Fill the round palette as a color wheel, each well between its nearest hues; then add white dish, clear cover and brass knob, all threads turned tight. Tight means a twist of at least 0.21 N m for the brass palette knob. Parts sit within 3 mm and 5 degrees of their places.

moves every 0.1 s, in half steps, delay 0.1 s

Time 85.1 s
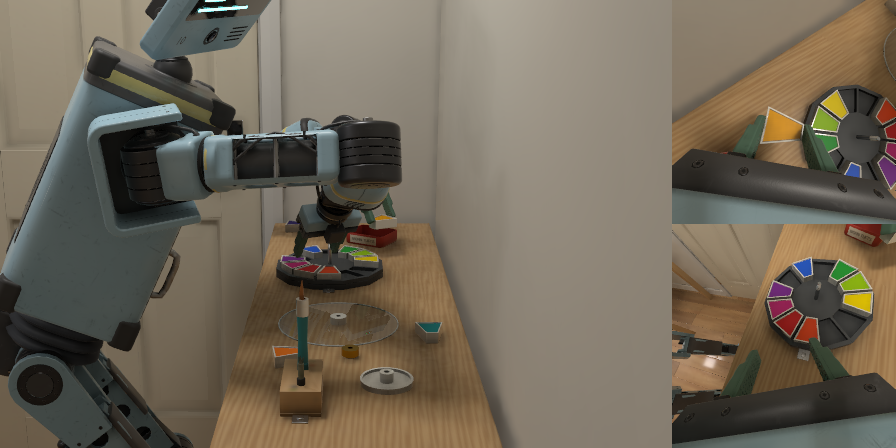C516 R488643694474577559592500540068e509575590 L523643754530585457418500442051e432620794

L495500403500584500500
L484504404500584500500e570500442
L473508404500582500500
L460518409500576500500e546494454
L452526421501570498500e531490469
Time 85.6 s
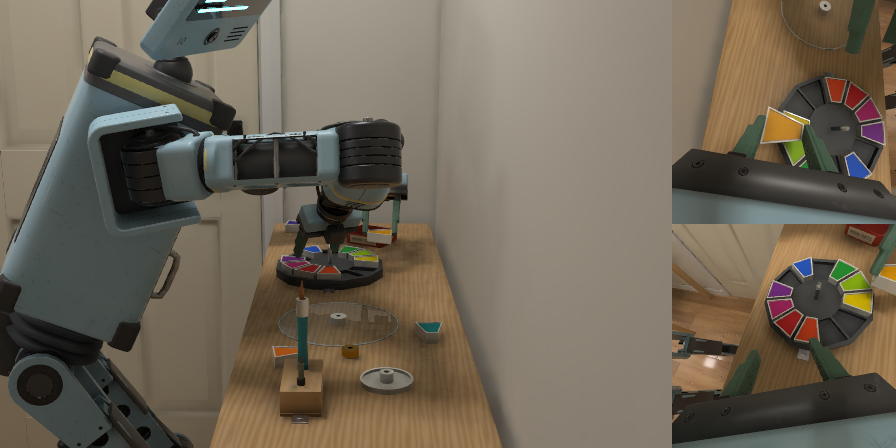C516 R488643694474577559592500540068e509575590 L519644727490585448402500518051e453619779

L454530448498552499500e515492489
L463532475497532501500e502496501
L479530494500514500500e496502505
L492524499
L498518499500500500500
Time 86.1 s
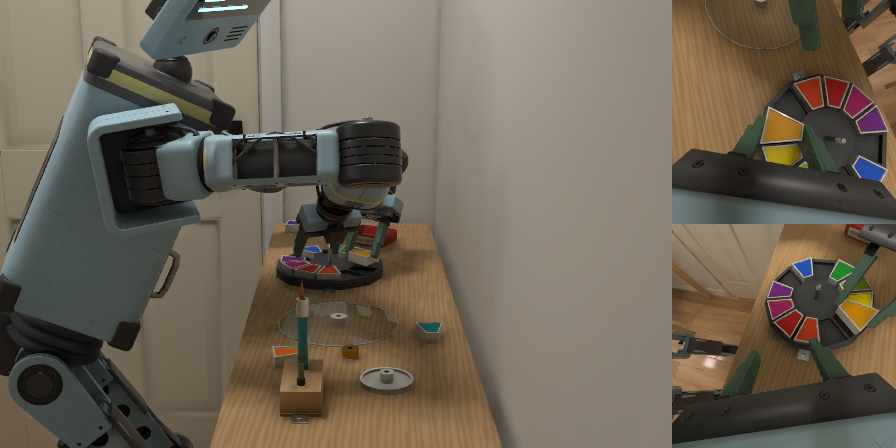C516 R488643694474577559592500540068e509575590 L510652717473585455414500551051e456618775

L502510501
hold
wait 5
L500502500
L500506500
L500510500
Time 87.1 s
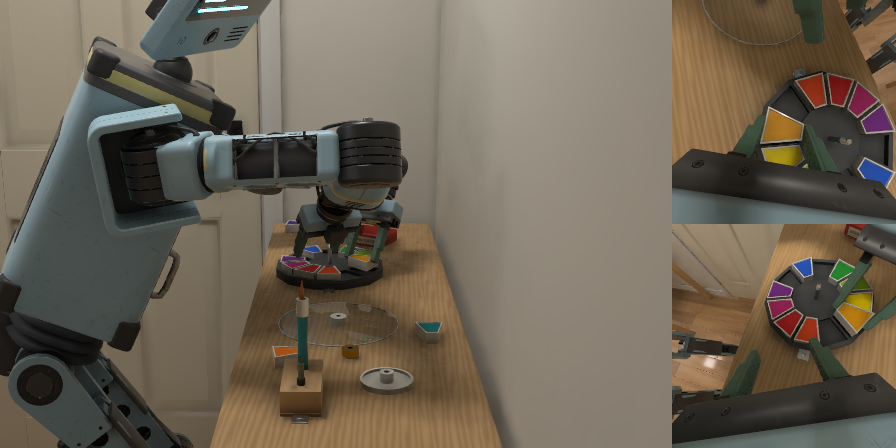C516 R488643694474577559592500540068e509575590 L510654717473585454414500551051e456619775

L500512500
L500514500
L500514500
L500508500
hold
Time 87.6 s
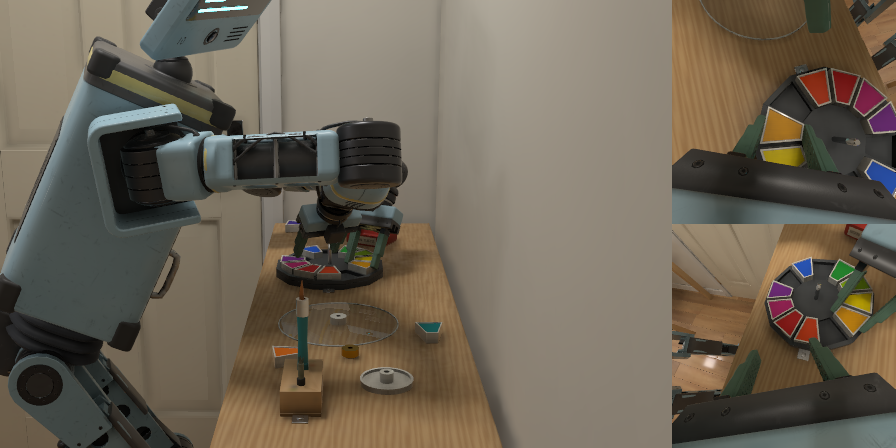C516 R488643694474577559592500540068e509575590 L510658718473585454414500551051e455620775

hold
L500502500500500500517
hold
hold
hold
hold
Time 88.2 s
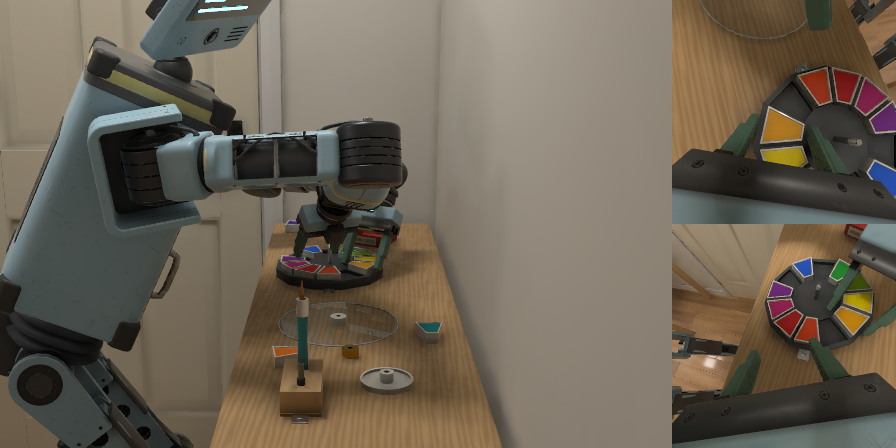C516 R488643694474577559592500540068e509575590 L510658718473585454414500551068e455620775

hold
L500486500
L504472495500496500500
L527458474497474501500
L552452450492450503500
L568458436488430504500
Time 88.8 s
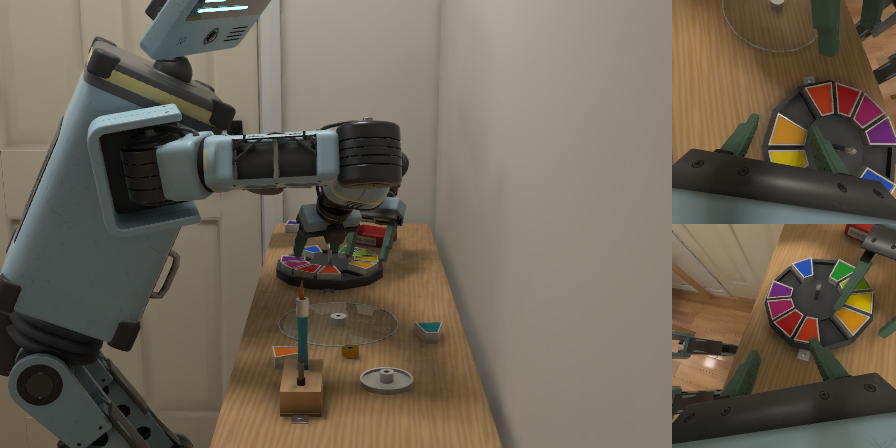C516 R488643694474577559592500540068e509575590 L514651714479584449408501539068e456619775

L573470434487418501500
L569478439487422501500
L561482449489434500500
L542486465493456497500
L523492481496478499500
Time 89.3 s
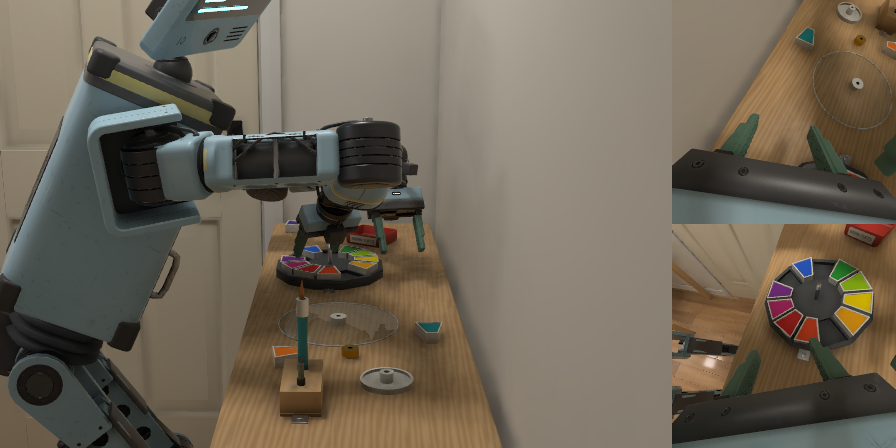C516 R488643694474577559592500540068e509575590 L532644698516577439404500474068e459621770

L509498493498492499500
hold
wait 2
B499499499
B495495496
B490490493
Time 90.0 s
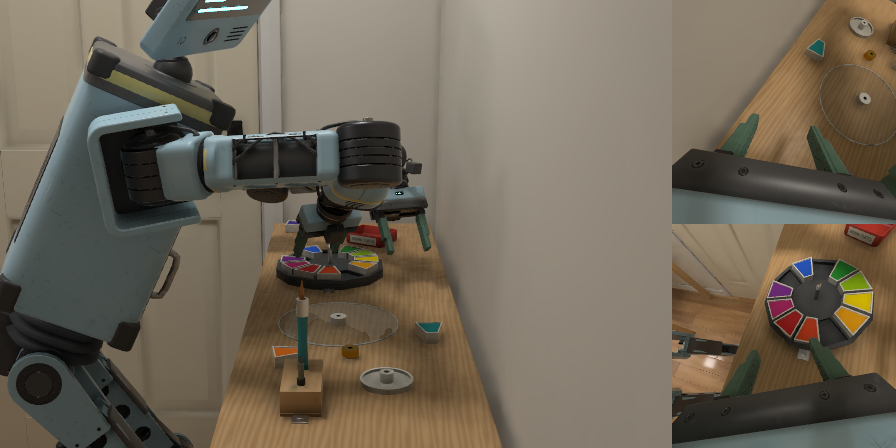C516 R488643694474577559592500540068e509575590 L534643696521577439405500468068e459622768

B485484489
B480479485
B476475481
B472471479
B470469477
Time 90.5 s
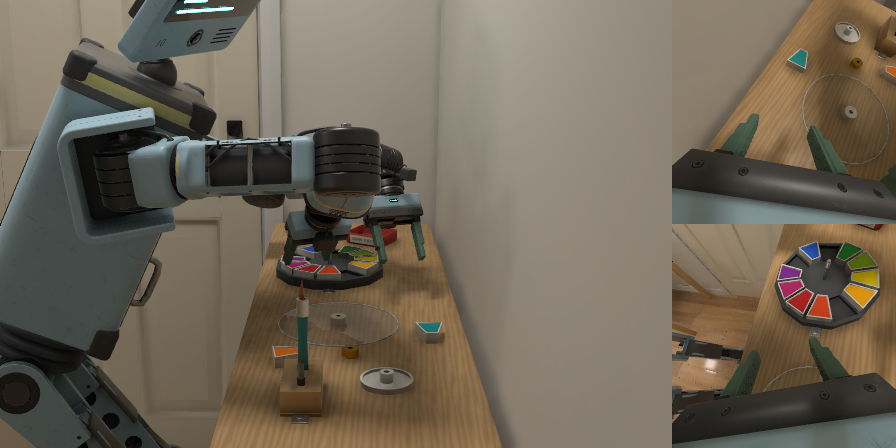C516 R483643679477577560593500536068e499575573 L529643678517577438404500473068e457622754

B468467475
B466466474
B466465474
B467466475
B468468476
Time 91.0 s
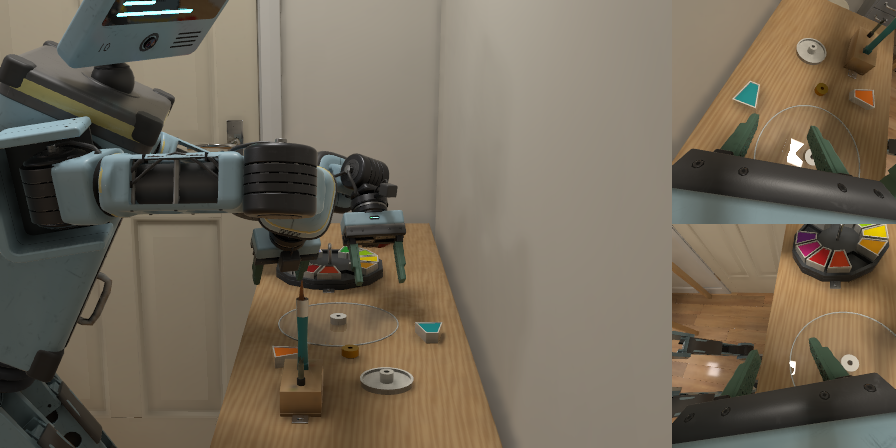C516 R470643648483577562596500526068e476575542 L516643644511577437402500482068e452622726

B470470477
B473472479
B477476482
B481480486
B486485489
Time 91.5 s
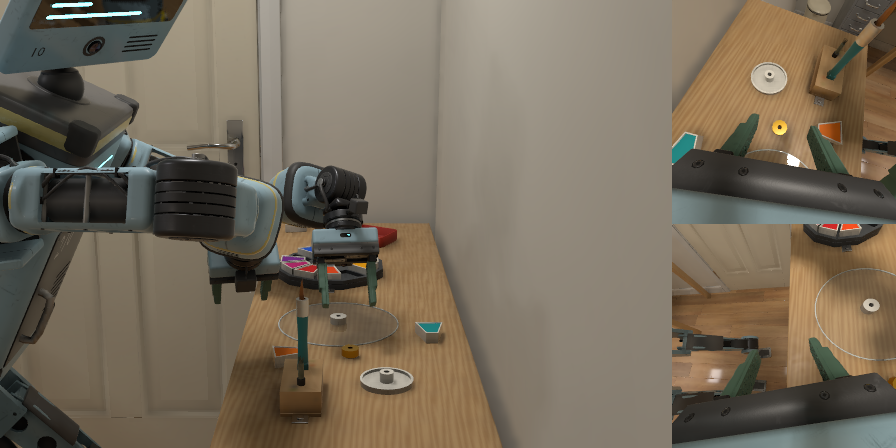C516 R456643623488577563598500518068e454575517 L502643614506577436400500490068e446622702

B491491493
B496496497
hold
hold
hold
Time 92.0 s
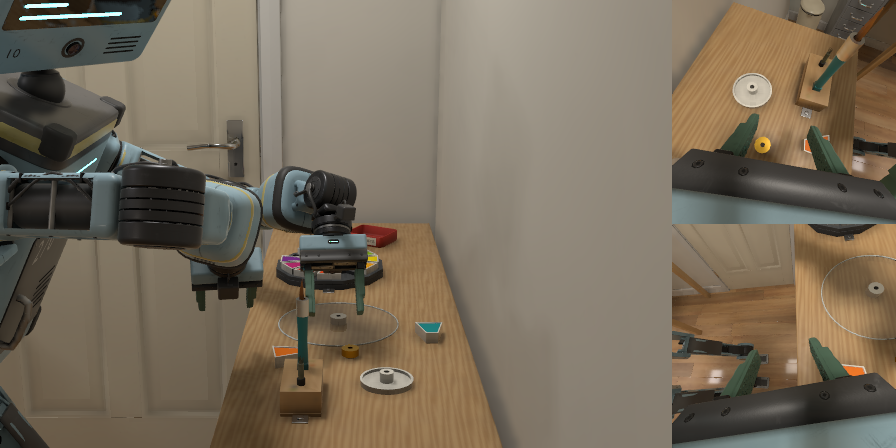C516 R452643616490577563599500516068e447575510 L497643607505577436400500493068e443622696

hold
R499500474
R500500444
R500500412
R499500392 L494502498
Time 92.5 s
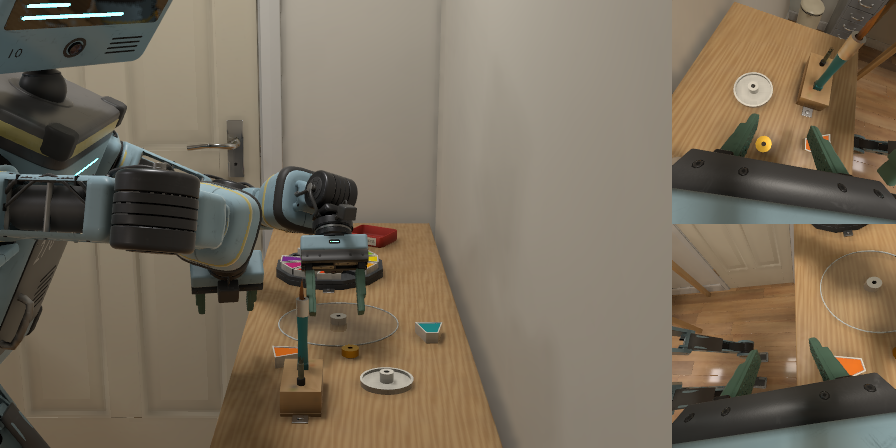C516 R453643611490577563599500516068e445576504 L498643607505577436400500492068e443622696

R498500400e435508414 L470508499506498500500
R498500424 L441518498511494500500
R499500454 L421530499514492501500
R501500477 L415536499518490503500
L441530498514494503500
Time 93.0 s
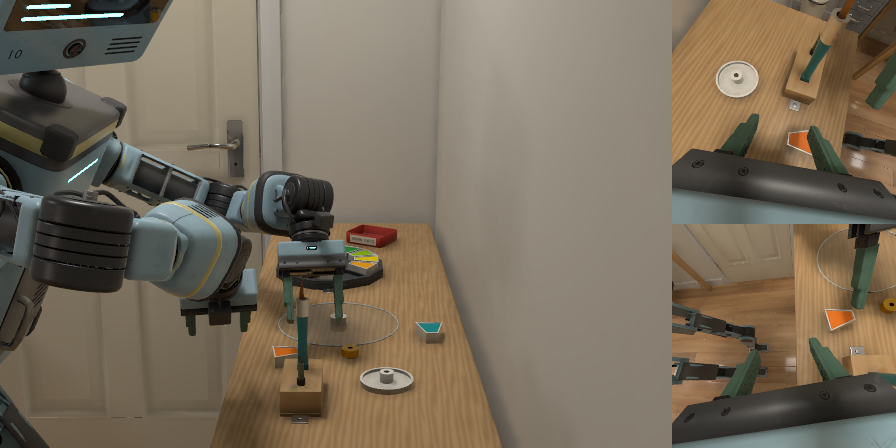C516 R452643588490577564599500516068e430579485 L486647606507581442401500489068e440624699

L475518499506498500500
L494510500
hold
hold
L500500500
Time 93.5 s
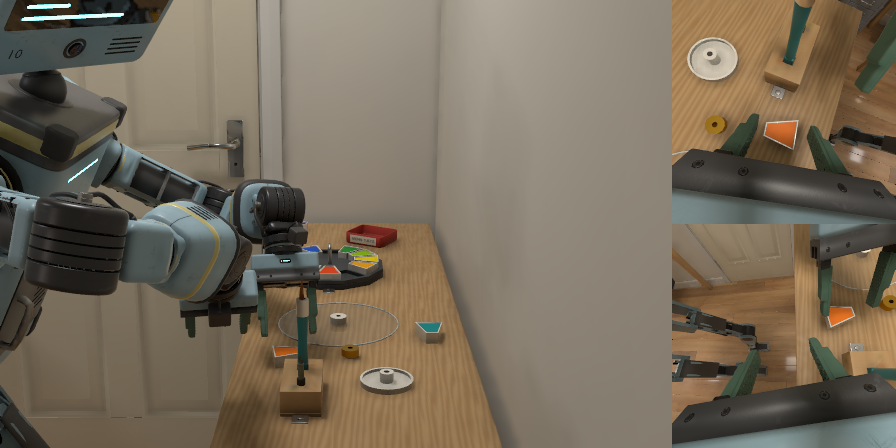C516 R452643586490577563599500516068e429579484 L478652606508585448401500486068e439626701

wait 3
L500514504
L500528506499498502500
L499534504
L499532502
L499526502
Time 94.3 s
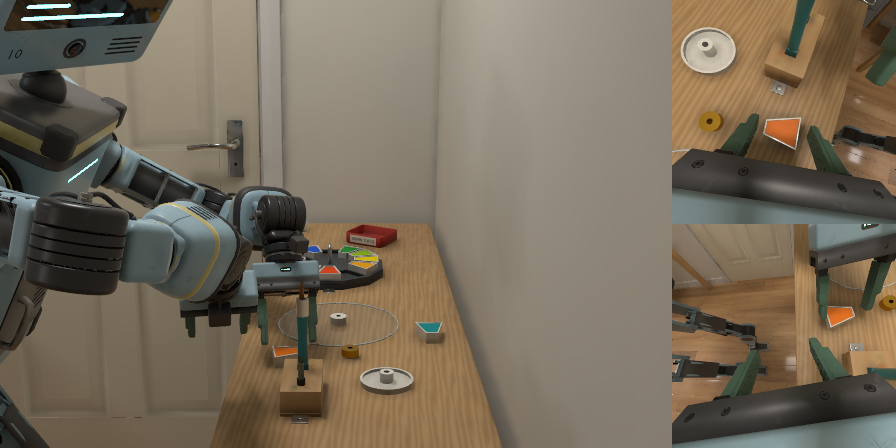C516 R452643587490577563599500516068e429579484 L478657607508585447401499485068e437628701

L500518500
L500510500
hold
hold
L500500500500500500471
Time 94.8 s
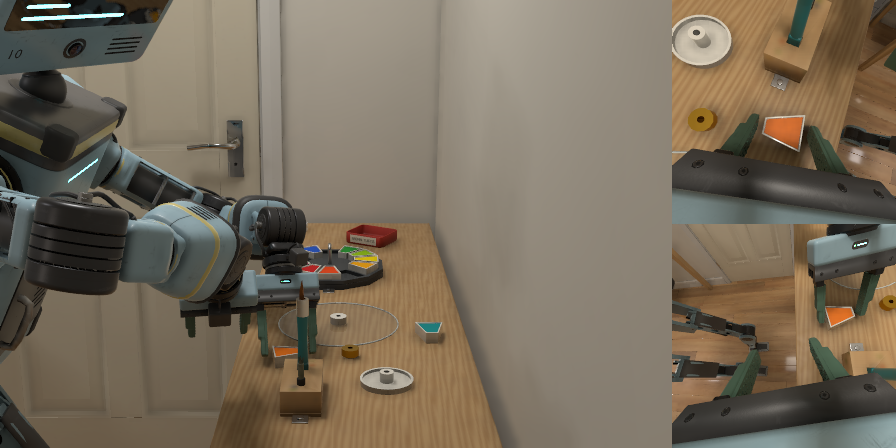C516 R452643587490577563599500516068e429579484 L478661607508585447401500485068e436630701

hold
hold
hold
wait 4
L500488500
L502476507500498500500
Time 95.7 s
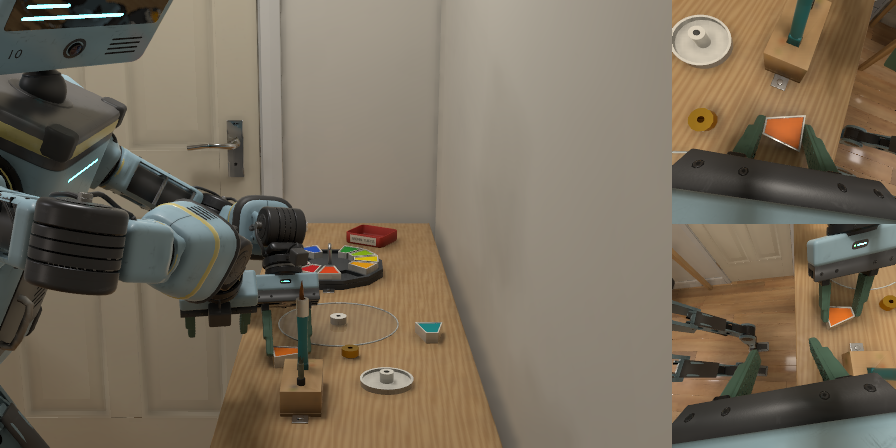C516 R452643587490577563599500516068e429579484 L478661607508585447401500485051e436630701

L511464537500486500500
L520458568500472500500
L528462593500458500500
R500500500 L529472606500448500500
L532478611500442500500
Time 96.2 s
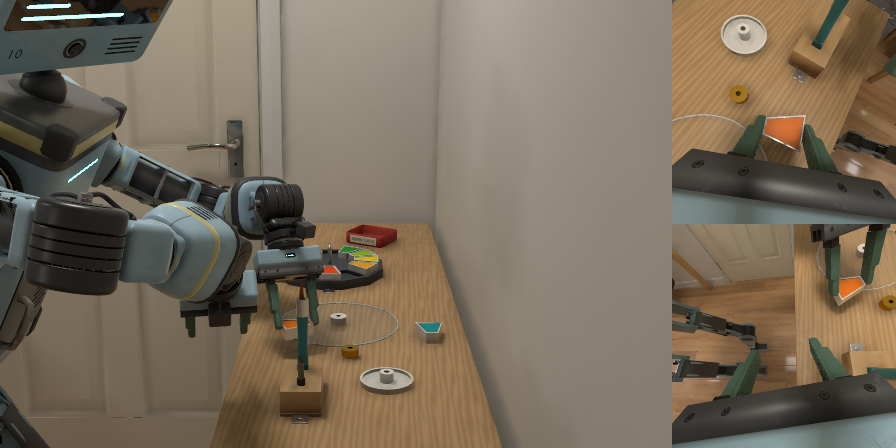C516 R452643587490577563599500516068e429579484 L482652620518585450406500465051e433626711

L530484609502438501500
L530488609502436501500
L530490609500436500500
L530492610500436500500
L528494610502434501500
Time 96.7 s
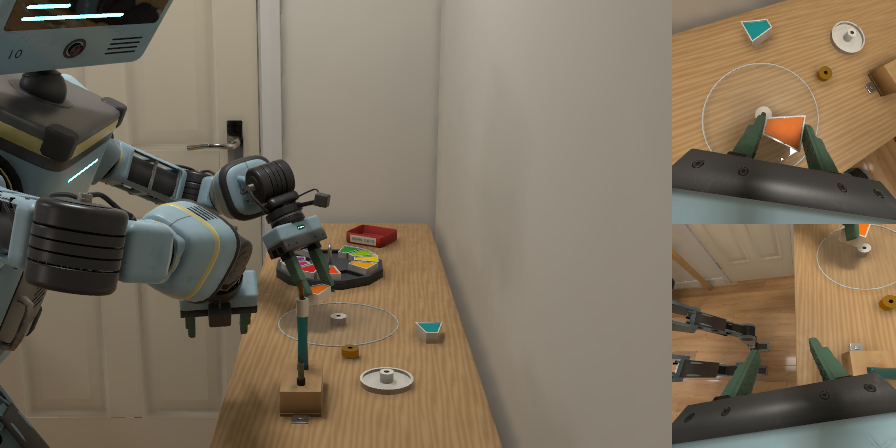C516 R452643586490577563599500516068e429579484 L490647651543585469442499419051e422622727

L527496612502434501500
L525498611500436500500
L524500613501436498500
L524502615503438499500
L524504615502440501500
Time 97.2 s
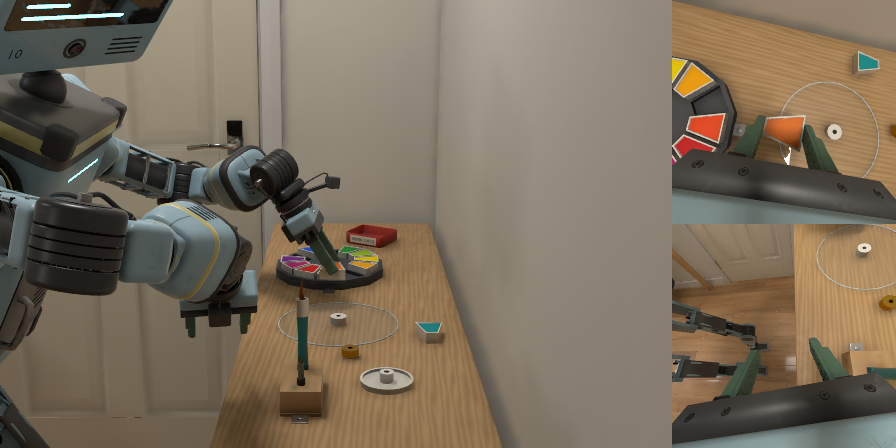C516 R452643586490577563599500516068e429579484 L498647682553585500500500400051e415619734

L523506612500444500500
L518510595500454500500e495490507
L514514574502466501500
L508512544502480501500
L503510519500492500500
